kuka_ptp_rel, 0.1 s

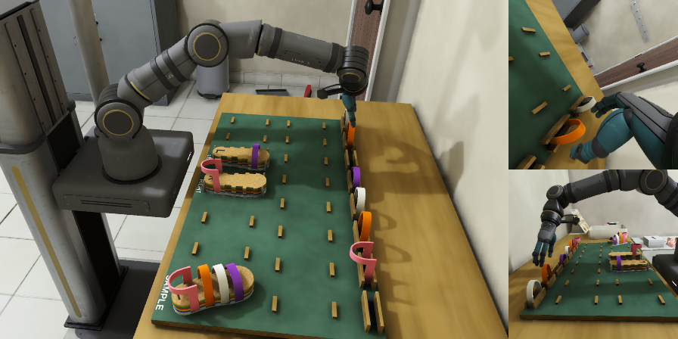R joints -15 47 -15 57 51 67 -106, 613 169 112, 25 -1 -97, 0 100 -1, 63, tips 13 2 104, 17 78 105, 3 77 105. Torso joints 460. Base. Camera 448 -791 650, -8 79 -61, 99 10 1

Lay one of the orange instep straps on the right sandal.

GRIP(63.4)
